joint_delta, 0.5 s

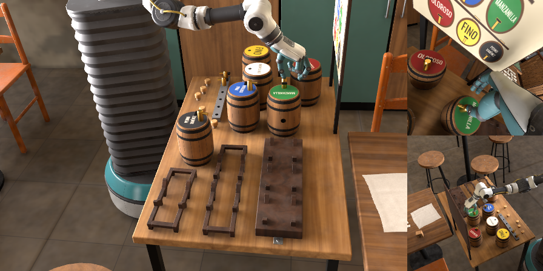R joints 38 38 56 33 -63 -5, 552 -577 199, 0 1 -100, 96 -27 -1, 35, tips 15 22 124, 24 72 126, 6 72 125, -10 40 66, -22 40 59. Torso joints 427. Base. Camera 235 -1785 918, 1 80 -60, 99 -8 -10

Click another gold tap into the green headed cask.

R438534630552449515475t501518496i499488497m500490498r500500497l501500498 B500500500
